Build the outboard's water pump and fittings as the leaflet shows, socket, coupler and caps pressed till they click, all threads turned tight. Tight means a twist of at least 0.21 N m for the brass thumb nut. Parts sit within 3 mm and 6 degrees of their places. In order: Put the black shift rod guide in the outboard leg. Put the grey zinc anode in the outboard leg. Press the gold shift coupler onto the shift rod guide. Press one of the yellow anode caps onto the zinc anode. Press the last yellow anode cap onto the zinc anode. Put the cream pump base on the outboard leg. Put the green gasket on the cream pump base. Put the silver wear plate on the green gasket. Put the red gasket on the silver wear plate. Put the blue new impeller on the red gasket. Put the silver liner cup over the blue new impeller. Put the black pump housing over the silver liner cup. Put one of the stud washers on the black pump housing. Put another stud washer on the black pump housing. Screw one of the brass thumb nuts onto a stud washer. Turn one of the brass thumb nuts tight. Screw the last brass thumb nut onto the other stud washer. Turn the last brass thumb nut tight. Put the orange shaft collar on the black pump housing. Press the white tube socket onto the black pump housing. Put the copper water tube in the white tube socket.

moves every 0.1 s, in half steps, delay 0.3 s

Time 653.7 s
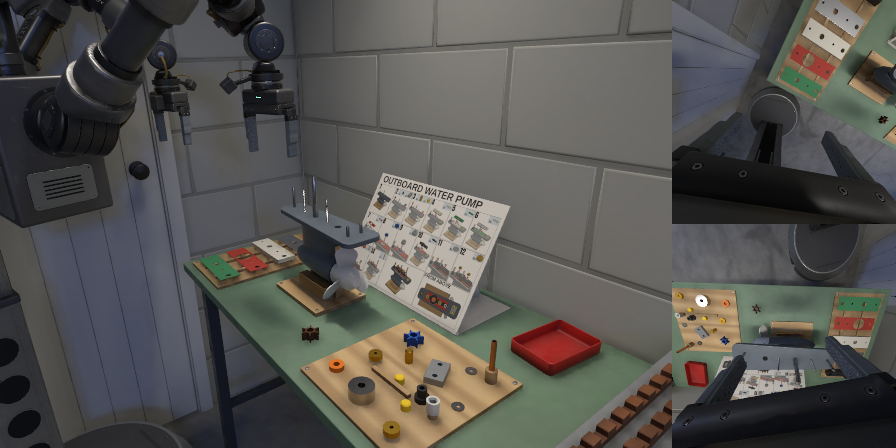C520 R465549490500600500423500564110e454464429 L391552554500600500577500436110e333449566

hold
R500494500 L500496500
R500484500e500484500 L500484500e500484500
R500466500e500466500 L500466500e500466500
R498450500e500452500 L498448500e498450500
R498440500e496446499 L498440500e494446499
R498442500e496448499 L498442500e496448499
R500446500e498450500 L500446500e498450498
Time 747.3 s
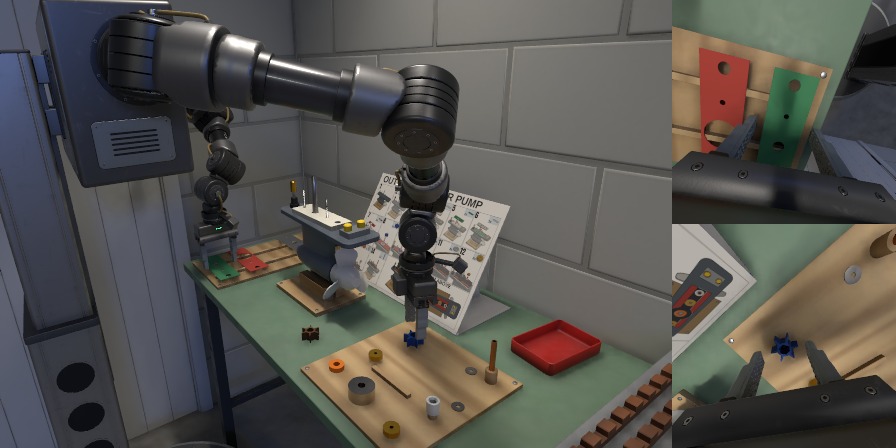C520 R537636454500600500517500401058e530522411 L412639546500600500419500442073e403541602

L500510500
L500510500
hold
hold
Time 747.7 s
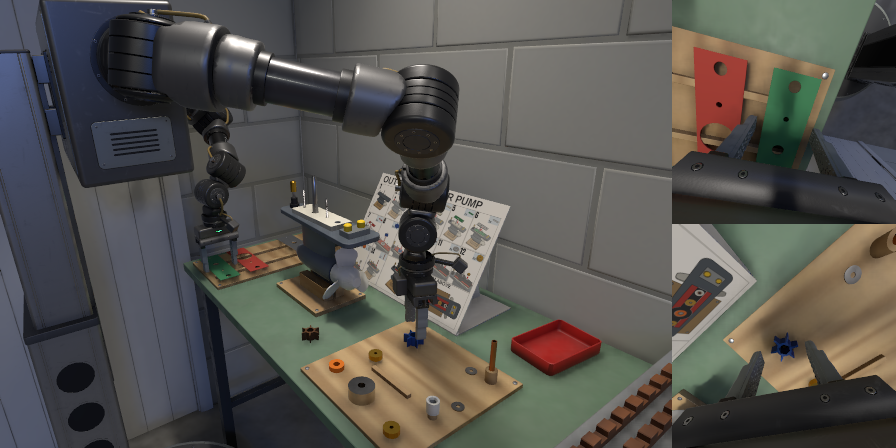C520 R537636454500600500517500401058e530522411 L413641546500600500419500442073e403541602

hold
L500500500500500500474
hold
hold
hold
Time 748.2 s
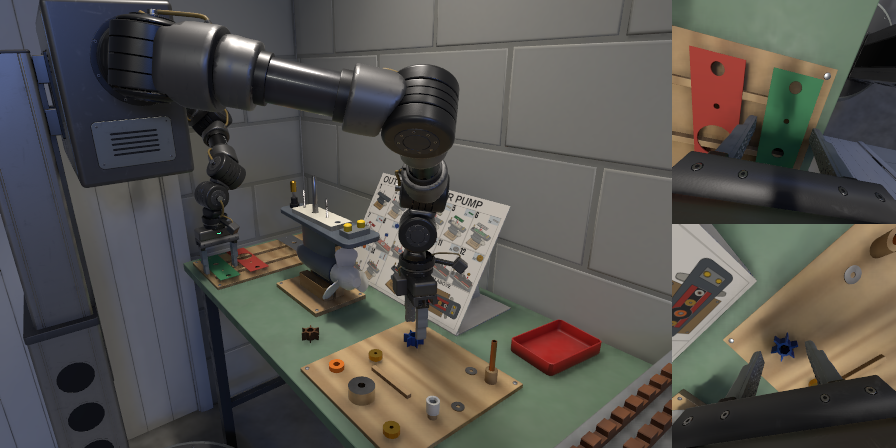C520 R537636454500600500517500401058e530522411 L413642546500600500419500442073e402542601

hold
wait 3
L500490500
L502478498
L509456494
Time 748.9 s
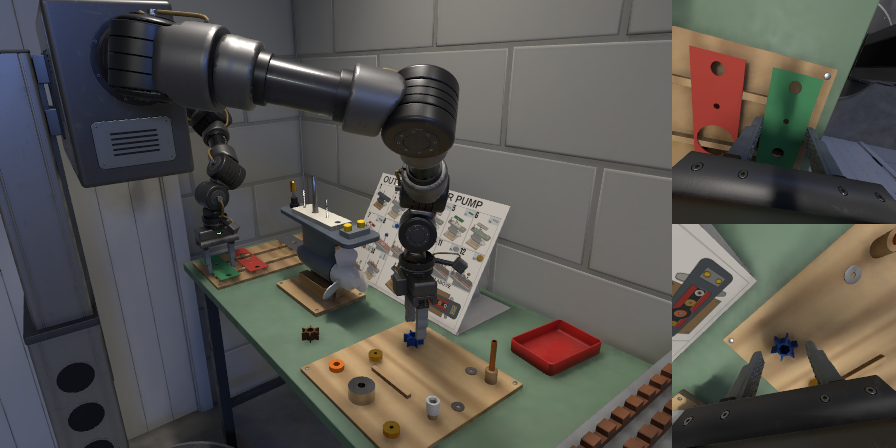C520 R537636454500600500517500401058e530522411 L413642546500600500419500442057e402542601

L519440491e550456493
L534420484
L545408478502502502500
L556400472
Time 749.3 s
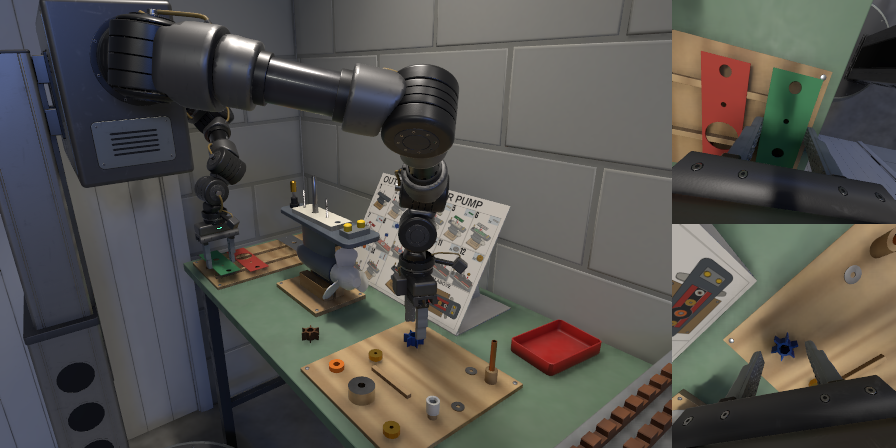C520 R537636454500600500517499401058e530522411 L414637546500600500419500441057e404540602

L560400469
L563400468
L563402466
L565404466e558402463
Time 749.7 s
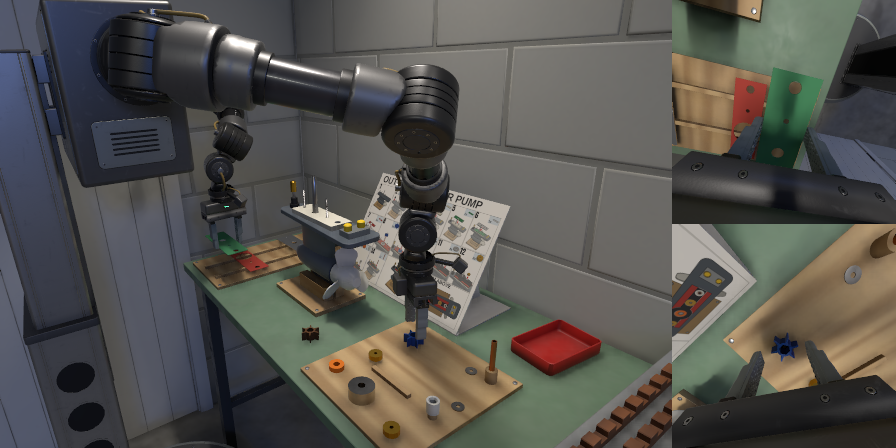C520 R537636454500600500517500401058e530522411 L422620542500600500418500442057e419528598

L567406466e552396460
L571406465e546378451
L571408463e535382455
L571408463e525392455
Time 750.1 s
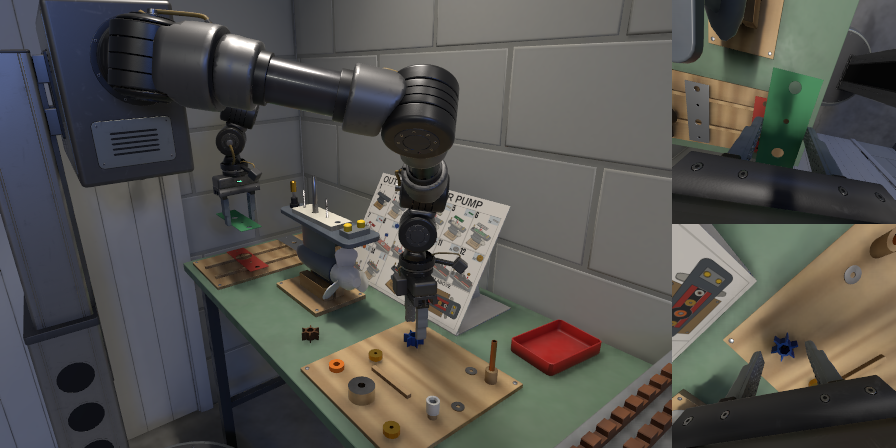C520 R537636454500600500517500401058e530522412 L434601535500600501418500442057e432510591

L573410463e515414461
L575412462e513422459
L577414462e511430457
L578418460e512436453
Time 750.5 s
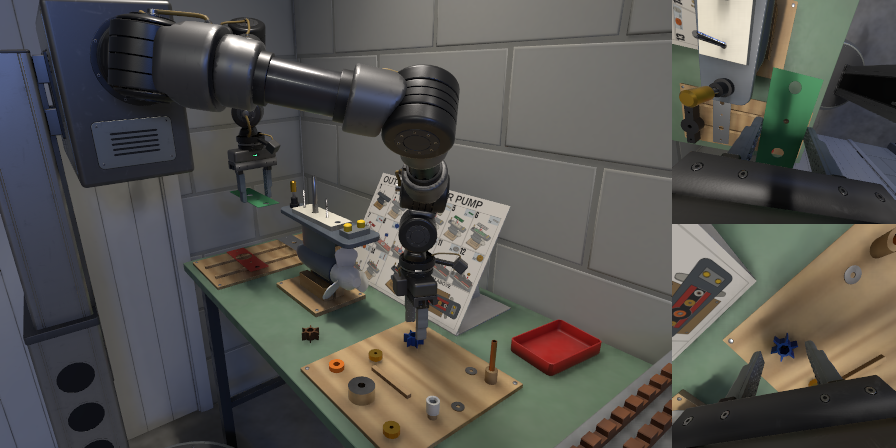C520 R537636454500600500517500401058e530522412 L448584529500600501418500442057e439489582

L580420459e511442449
L582424459e514448443
L586430456e517454436
L590444456
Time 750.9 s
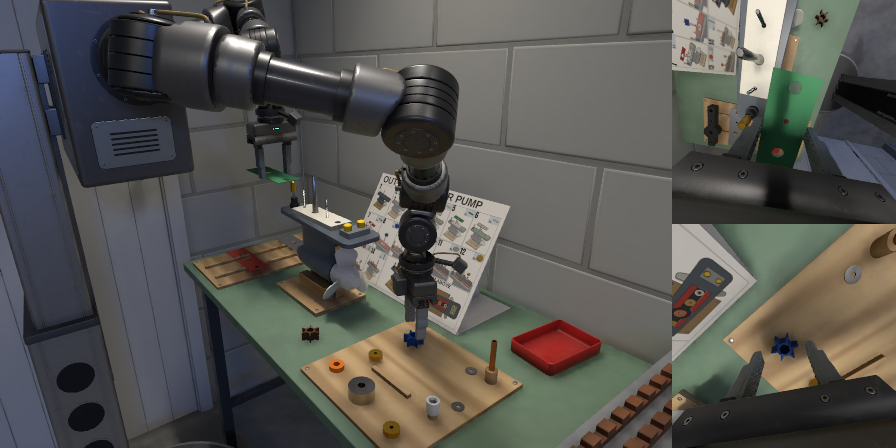C520 R537636454500600500517500401058e530522412 L462567521499600500418500442057e442475574

L590462456
L579492462
L562522469
L539550481
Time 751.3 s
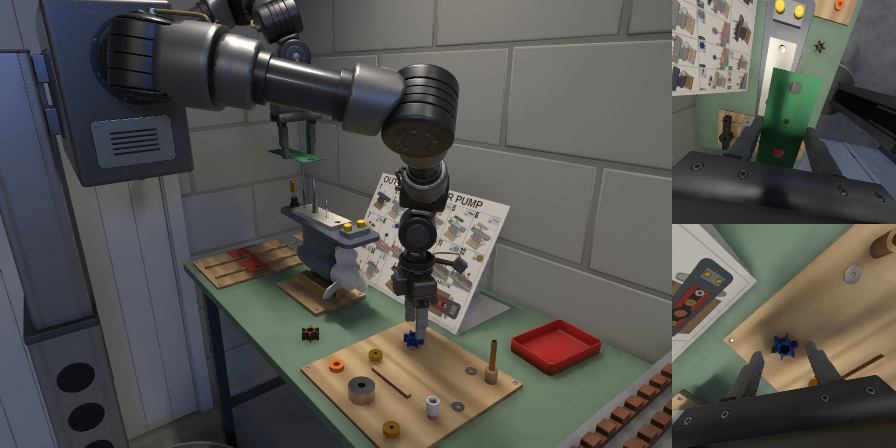C520 R537636454500600500517500401058e530522412 L479555513499600500418500442057e445466562

L523562490
L508556497
L502538500
L500518500
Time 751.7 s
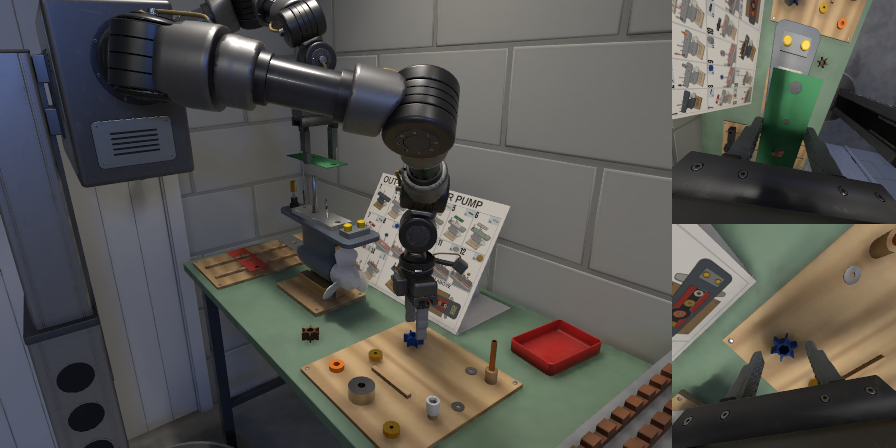C520 R537636454500600500517500401058e530522412 L490560508499600501418500442057e451469551

hold
L498502500
hold
hold
